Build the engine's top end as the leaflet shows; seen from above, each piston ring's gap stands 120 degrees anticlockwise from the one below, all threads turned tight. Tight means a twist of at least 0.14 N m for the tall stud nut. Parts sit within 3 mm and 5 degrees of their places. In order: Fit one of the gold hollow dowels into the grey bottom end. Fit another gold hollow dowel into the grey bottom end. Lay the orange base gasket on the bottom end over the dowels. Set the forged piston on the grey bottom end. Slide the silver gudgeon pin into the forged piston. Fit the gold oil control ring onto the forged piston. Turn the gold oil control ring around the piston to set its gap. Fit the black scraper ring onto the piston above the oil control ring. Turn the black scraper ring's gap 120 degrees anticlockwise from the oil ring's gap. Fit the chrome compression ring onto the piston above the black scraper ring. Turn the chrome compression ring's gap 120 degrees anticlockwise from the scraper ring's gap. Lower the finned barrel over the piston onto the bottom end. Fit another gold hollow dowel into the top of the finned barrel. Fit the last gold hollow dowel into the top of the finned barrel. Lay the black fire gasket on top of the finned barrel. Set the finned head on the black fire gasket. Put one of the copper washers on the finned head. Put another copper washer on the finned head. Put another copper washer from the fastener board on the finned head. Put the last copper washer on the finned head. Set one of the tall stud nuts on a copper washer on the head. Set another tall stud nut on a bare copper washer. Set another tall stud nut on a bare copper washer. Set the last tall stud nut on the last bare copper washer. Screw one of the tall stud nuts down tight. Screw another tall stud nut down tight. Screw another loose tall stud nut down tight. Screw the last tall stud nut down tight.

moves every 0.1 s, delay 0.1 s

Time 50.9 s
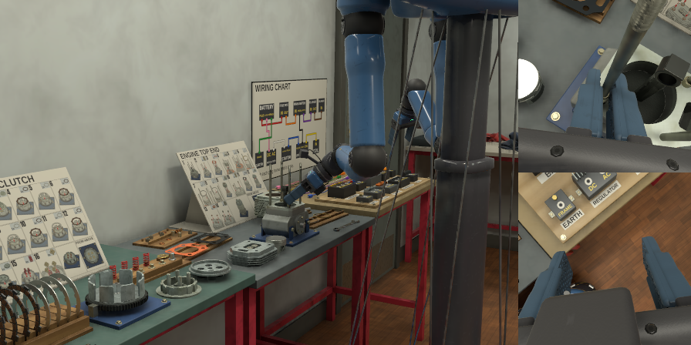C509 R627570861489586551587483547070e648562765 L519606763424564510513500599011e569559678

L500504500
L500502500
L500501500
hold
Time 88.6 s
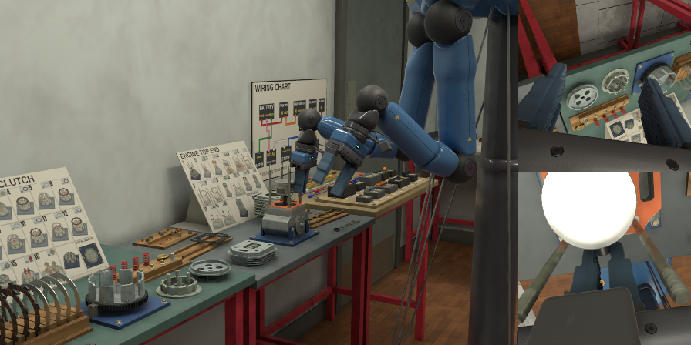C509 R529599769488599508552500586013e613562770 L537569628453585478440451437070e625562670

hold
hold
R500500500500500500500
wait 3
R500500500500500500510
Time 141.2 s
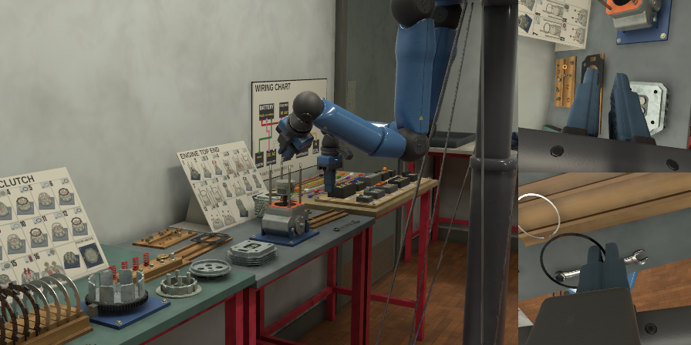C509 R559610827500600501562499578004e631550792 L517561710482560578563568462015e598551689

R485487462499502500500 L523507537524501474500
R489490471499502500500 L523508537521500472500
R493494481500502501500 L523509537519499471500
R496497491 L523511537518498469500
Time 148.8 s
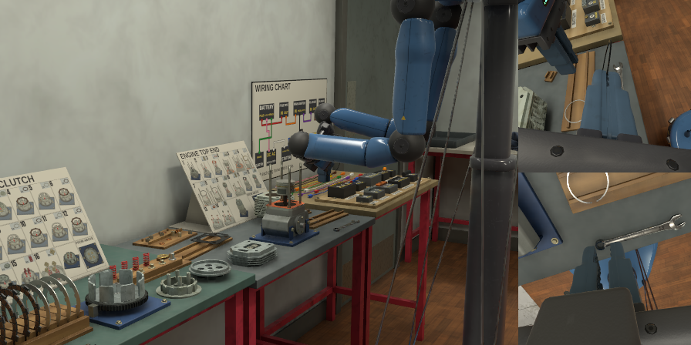C509 R553598811500600501566500576013e630550790 L553579776544543579565546439001e596551689

L485496511492507530500
L485497511492505527500
L486499511492504523500
L488500509492503519500
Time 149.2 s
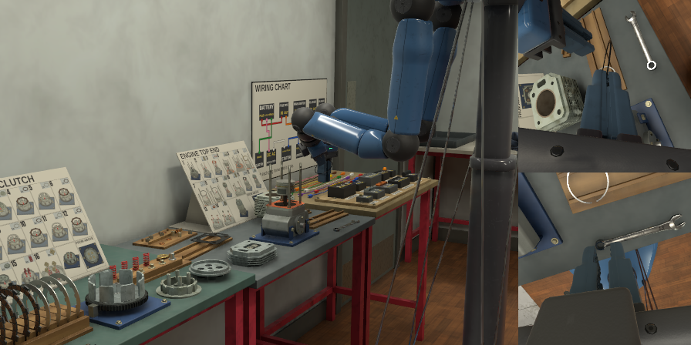C509 R553598811500600501566500576013e630550790 L547577781528568568535559427001e593551692

L490499507493501515500
L492500506495501511500
L493500505496501508500
L496500502498500505500
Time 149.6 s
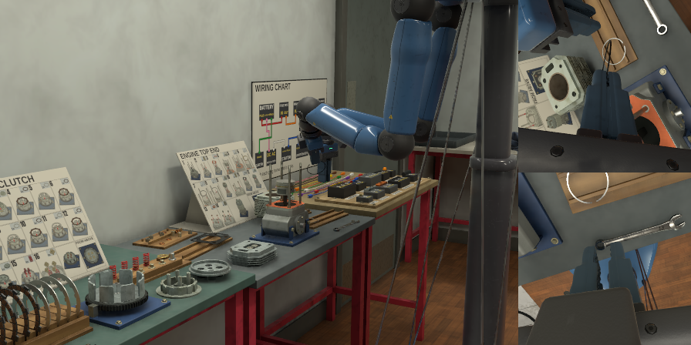C509 R553598811500600501566500576013e630550790 L543577785514579560520557421001e590550695

hold
hold
L501500500
hold
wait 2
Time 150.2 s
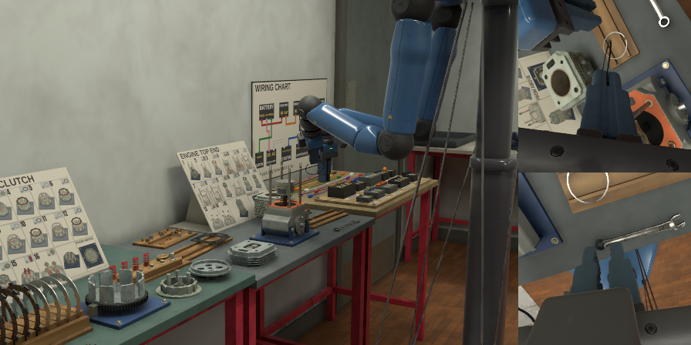C509 R553598811500600501566500576013e630550790 L542577785511580559518557420001e590550695

hold
L501500500
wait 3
R500502500 L500502500
R500508500e499509500 L500509500e499509501
R500517500e499518500 L500517500e499518501
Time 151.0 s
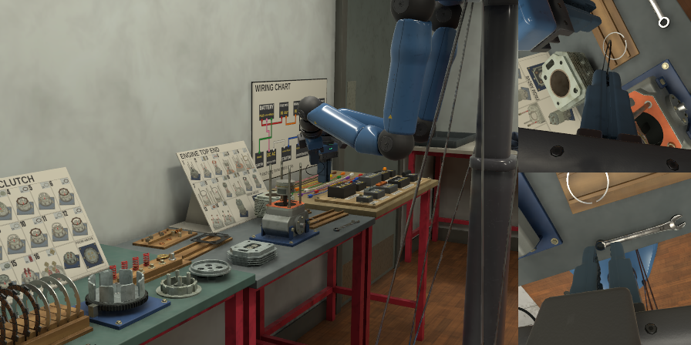C509 R553599811500600501566500576013e630550789 L542578785511580560518557420001e590550695

R500522500e500522500 L500521500e499522501
R500521500e500521500 L499521501e499521501
R500518500e499520500 L500519500e499520501
R500511500e499514500 L501511500e499514501
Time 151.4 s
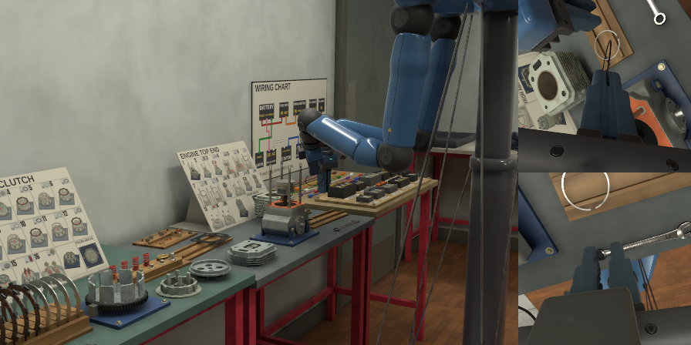C509 R553609811500600500566500576013e630558789 L542588785511580559518557420001e590559695

hold
hold
L500500499
hold
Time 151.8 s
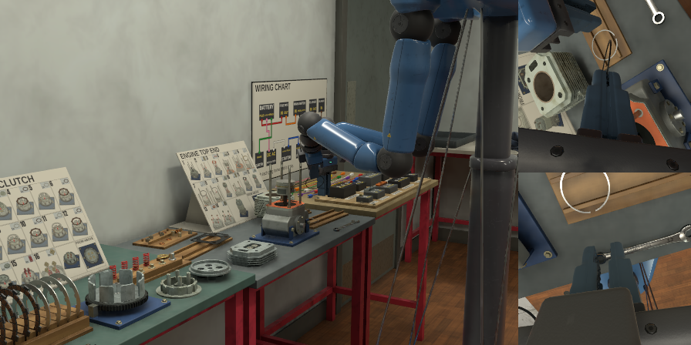C509 R553610811500600501566500576013e629562790 L542589785511580559518557420001e590562695

hold
R499499498494497502500 L501491500498500503500
R497498494487494505500 L501481499495501508500
R495494491479492509500 L501470498493503513500
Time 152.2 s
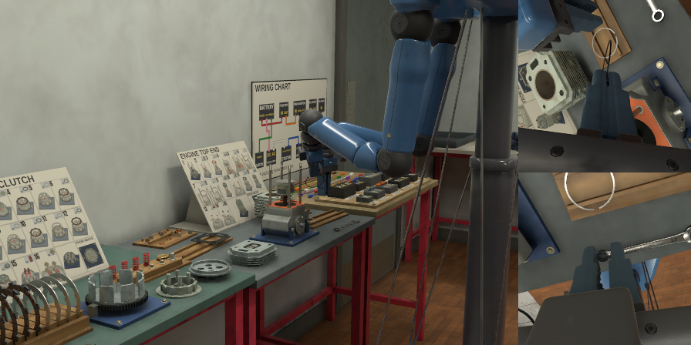C509 R552610810498600494563506577013e630562790 L542587785509581558516556419001e590562695

R492489488474491512500 L501462497491504518500
R488485485471492515500 L500459495488505522500
R486481482470494518500 L497460493486507525500
R483477480471498520500 L494466492485508527500
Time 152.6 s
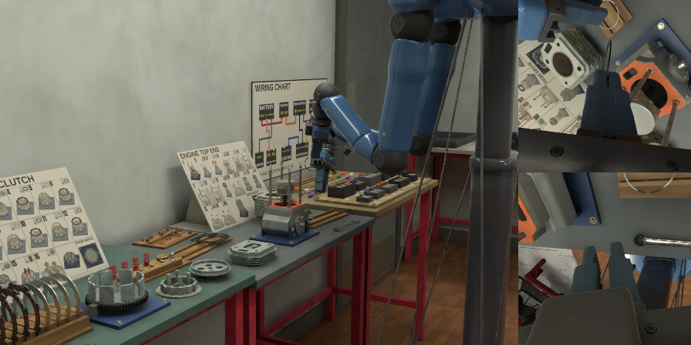C509 R548605804482587454548549573013e629561793 L542570783486589544495544410001e588562700

R481475480472501520500 L493473491484509526500
R480475479473504521500 L492479490484511525500
R478475480473507522500 L490485490484512525500
R478477480475510521500 L489491490483512525500
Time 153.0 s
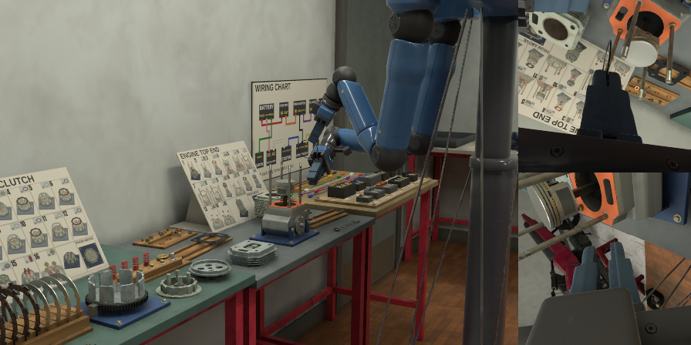C509 R540594795458551425528586543013e630562794 L539559779457586527469514406001e588561707

R480480482477512519500 L488495490483512525500
R483485486481512515500 L488499491483513524500
R487490490486511511500 L489502492483513524500
R490494492490508508500 L489505493482513524500
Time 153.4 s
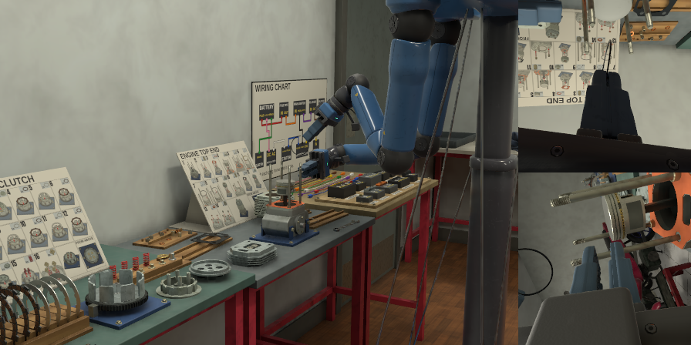C509 R531586788436512424508599510013e634562792 L534557775431570517453474416001e592562703

R493497494493506506500 L489507493482514523500
R497499497496504503500 L489509495482514522500
L490511496482514523500
L491512497482514523500
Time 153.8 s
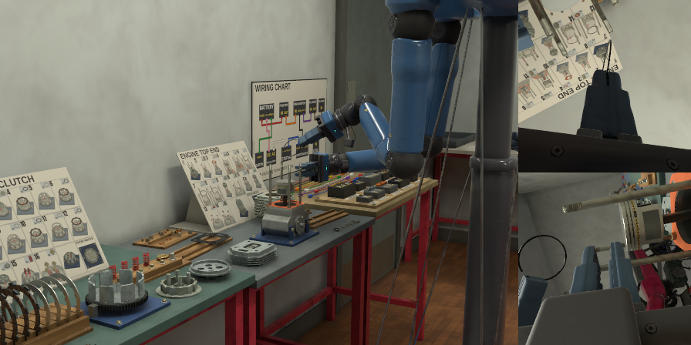C509 R529585786430501429501600500013e636563790 L529561772414547517453436439001e596563692

L493513497482514522500
L494514499482513522500
L494515500482513522500
L495514501483512520500
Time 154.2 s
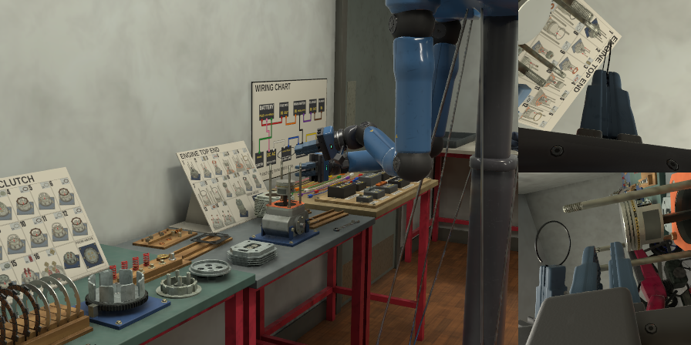C509 R529585786430501429501600500013e636563790 L525567771406522526471409470001e599562680

L497512502485510518500
L499509502488508514500
L500508502491506511500
L500508502493505508500
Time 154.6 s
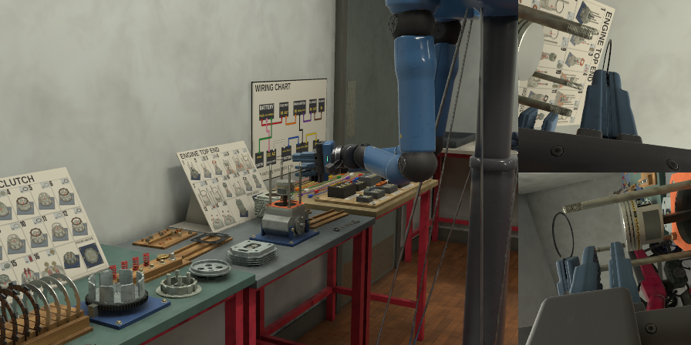C509 R529585786430501429501600500013e636563790 L524572772407505537492400494001e601562674

R499499499 L500510501495504506500
R496499496 L500516500
R493500493 L500523500499500501500
R492500491 L500523500
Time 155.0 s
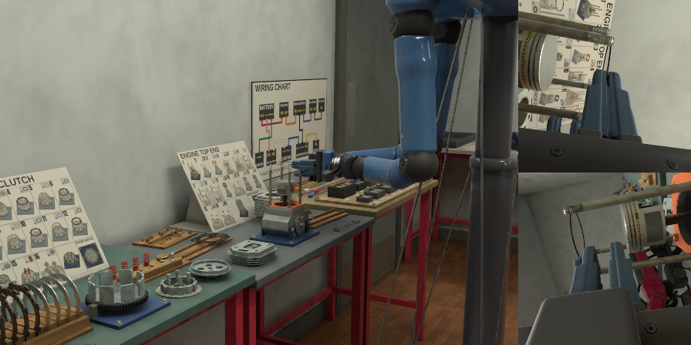C509 R528585785430501429501600500013e636563790 L524578773409501541499400501001e601562674

R492500492 L500519500
R493500492 L500510500
R494500493
R497500496
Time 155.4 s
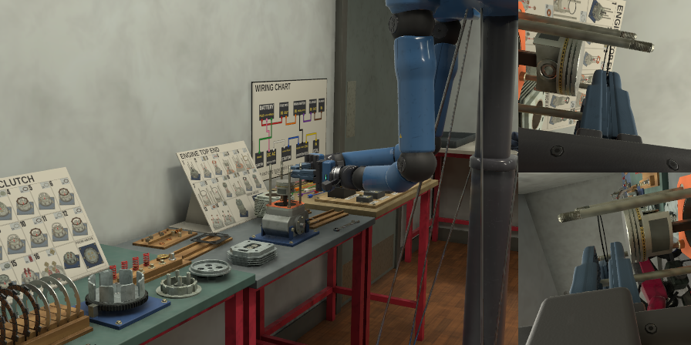C509 R524585781430501429501600500013e635562790 L524585773409501541500400501001e601562675

hold
R500500500
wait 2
R499499500500499501500
R498499499499499501500
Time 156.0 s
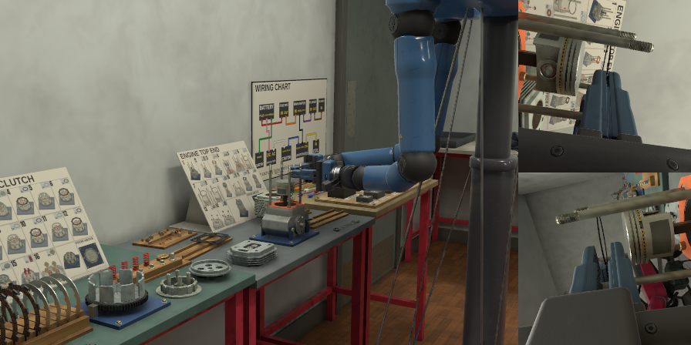C509 R524585781430501429501600500013e634562790 L524585773409501541500400501001e601562675

R497499499
R498499498
R499499499 L500500500
hold
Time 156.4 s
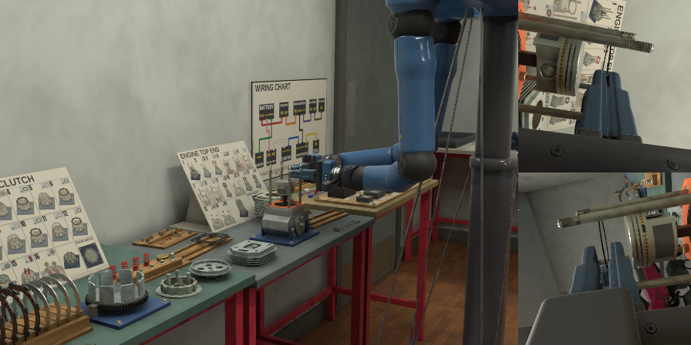C509 R522585780431500428500600499013e633562791 L524585773409501541499400501001e601562675

R500500500500500500487
hold
hold
hold
hold
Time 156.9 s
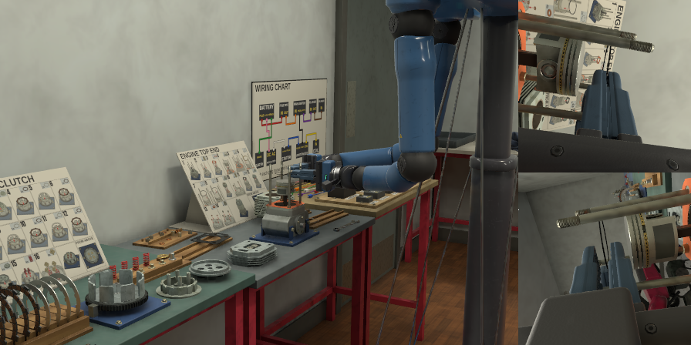C509 R522585780431500428500600499007e633562791 L524585773409501541499400501001e601562675

hold
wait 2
R500500500500499500500 L500500500500501500500
R500500501 L500500499500502500500
R500501502500497501500 L501501498500503500500
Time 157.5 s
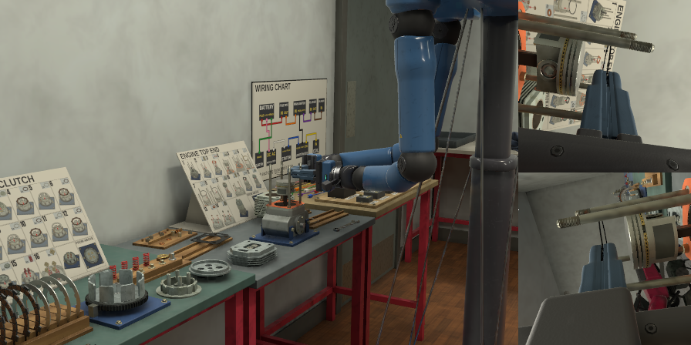C509 R522585780431500428500600499001e632562791 L524585773409501541499400501001e601562675

R500501503500496501500 L501502497500504500500
R500502504500496500500 L501502496500504500500
R500502504500496500500 L501502495501504500500
R500502505500496500500 L501502495501505500500
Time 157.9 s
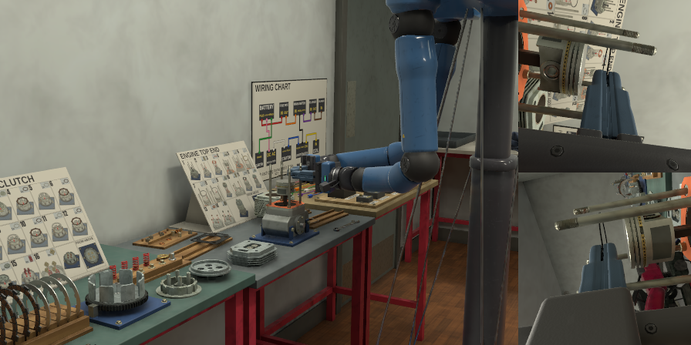C509 R522586781435499424499600499001e629562793 L525586772411501546500400501001e602561673

R499502507501495500500 L501502494500505500500
R499502507501496500500 L502502493500504500500
R499501507500498500500 L501501493500503500500
R499501507500499500500 L501501493
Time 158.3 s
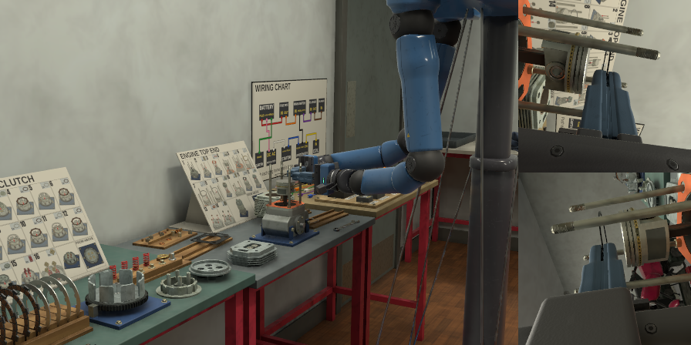C509 R522587782442499418500600499001e624560796 L525587771416501554500400500001e605561670

R499500507501500500500 L501501493500500500500
hold
R500500500500500500500
hold
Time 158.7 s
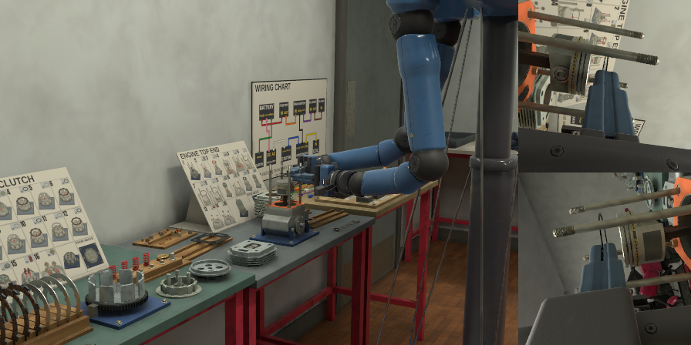C509 R522587784443500418500600500001e622560797 L525587769417501556499400501000e606560668

L500500501
L500500500500500500514
R500499498500502500500 L502499499500499500500
R501497496500505500500 L504498499500497500500
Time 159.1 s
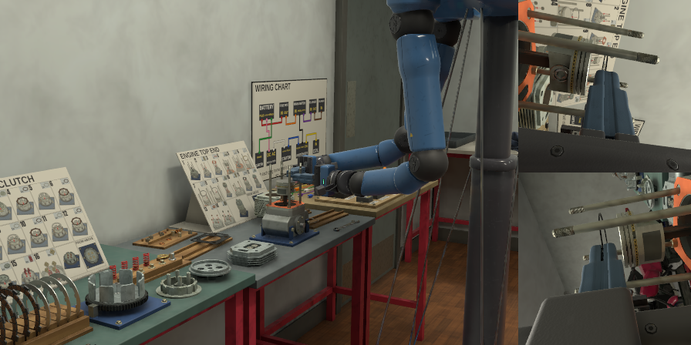C509 R522587784443500418500600500001e622560797 L525587769417501556499400501000e606560668

R502496495500507500500 L503496502500494500500
R502496494500507500500 L501495505501491501500
R501497495499507500500 L500496506500490501500
R501497496499506500500 L499497506500492500500
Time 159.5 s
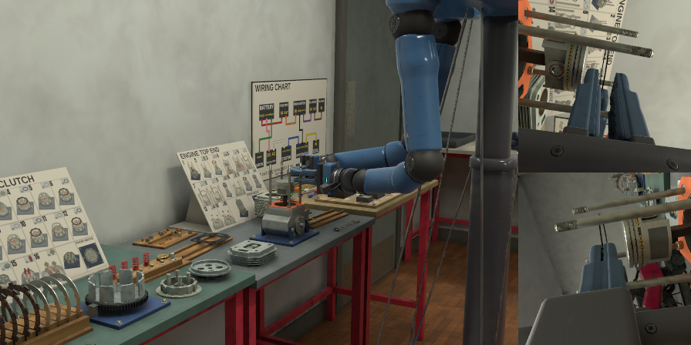C509 R523586781436500423500600500001e628561793 L526586770413500549500400500014e603561670

L498498504500495500500
R500499499500501501500 L497499502500498500500
L497499501
hold
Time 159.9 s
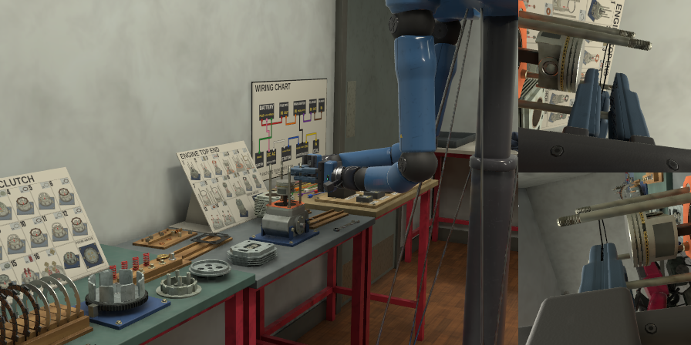C509 R523585780432499427500600499001e632562791 L526585772409500541500400500014e601562674

L500500500
hold
hold
L499500501500499500500
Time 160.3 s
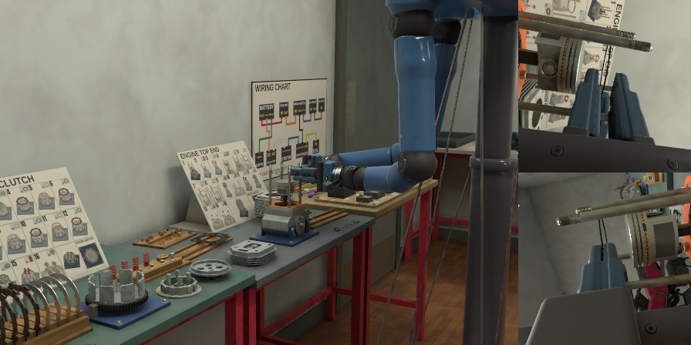C509 R523585780432499427499600499001e632562791 L525585772409500541500400500014e601562675

L498500501500498500486
L498500501
hold
hold
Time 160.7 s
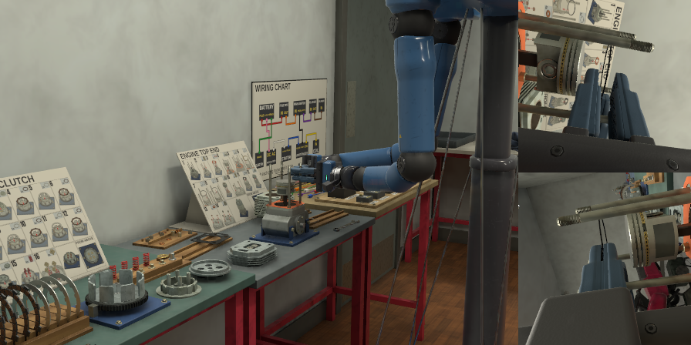C509 R523585780432499427499600499001e632562791 L524585773408500540500400500014e600562676

hold
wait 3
L500500500500500500511
hold
hold
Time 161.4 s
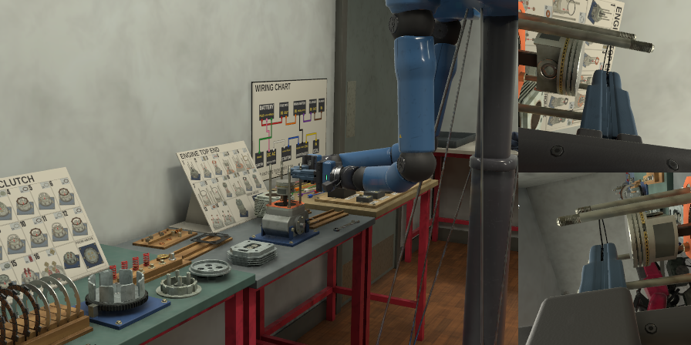C509 R523585780432499427499600499001e632562791 L524585772408500540500400500001e600562676

hold
L501500500
L502500499
L503499498
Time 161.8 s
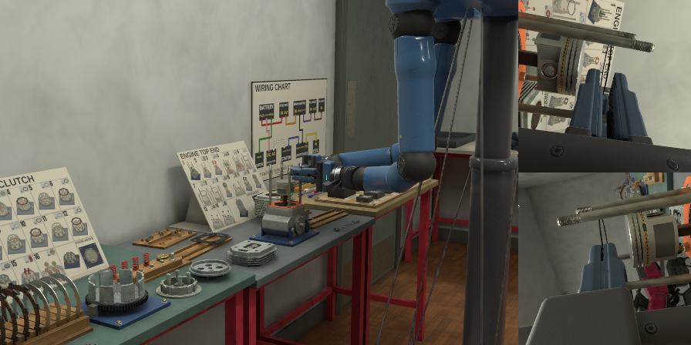C509 R523585780432499427499600499001e632562791 L525585772408500540500400500012e600562676

L502499499
hold
hold
L498500501
L497500501500500500488
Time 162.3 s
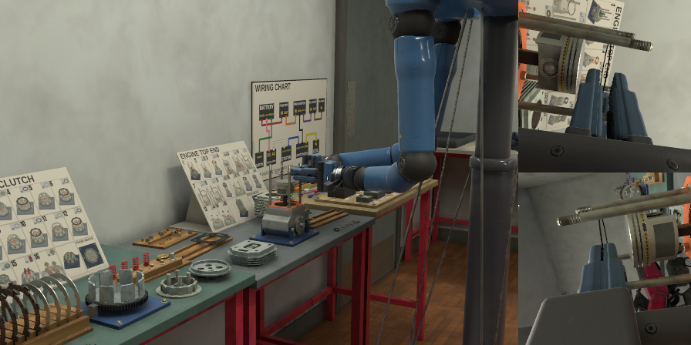C509 R523585780432499427499600499001e632562791 L525585772408500540500400500012e600562675

hold
hold
hold
hold
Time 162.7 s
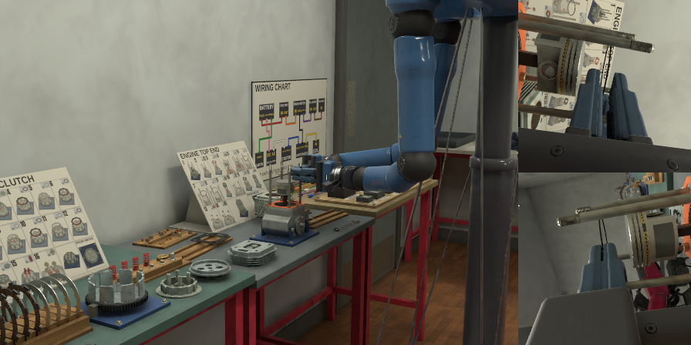C509 R523585780432499427499600499001e632562791 L524585772408500540500400500012e600562676

hold
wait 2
L500500500500501500500
R500500501500499500500 L500500500500502500500
R500501502500498500500 L501501499500503500500
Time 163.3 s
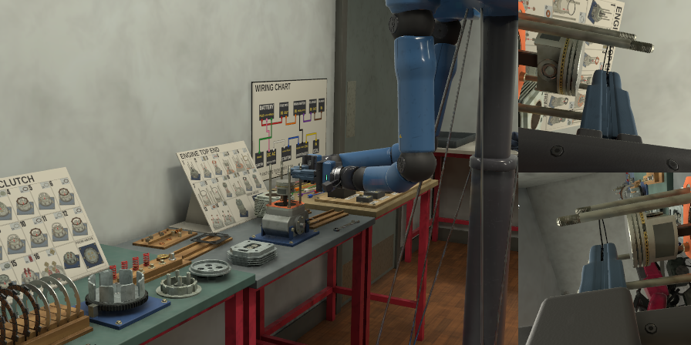C509 R523585780432499427499600499001e632562791 L524585772408500540500400500001e601562676

R500501502500497500500 L501502497500503500500
R500501504500496500500 L501502497500504501500
R499501505500496500500 L501502496499505501500
R499502505500496500500 L500502495499505500500
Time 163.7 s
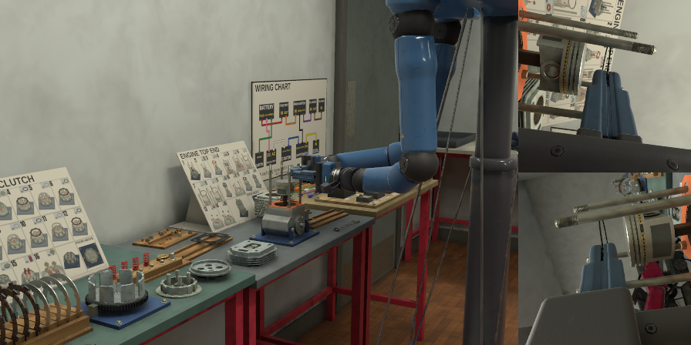C509 R523586781436499423499600499001e629562793 L525586772411499545501400500001e602561673

R499502506500496500500 L501502494500504500500
R499502506500497500500 L501503494500503500500
R499501506500498500500 L501503494500503500500
R499501506500499500500 L501502494
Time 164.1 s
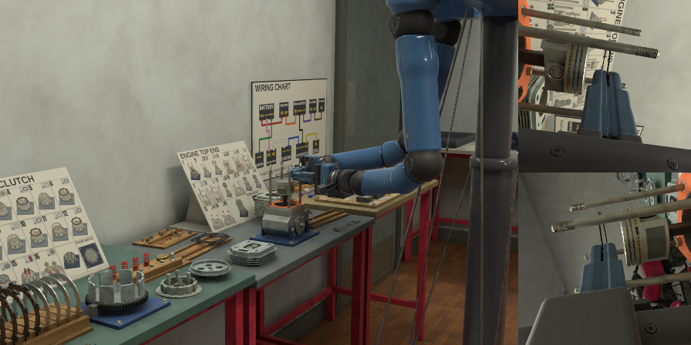C509 R523587782442499419499600499001e624560795 L525587771415499552501400500001e604561671

R499500506500499500500 L501501494500500500500
hold
hold
hold
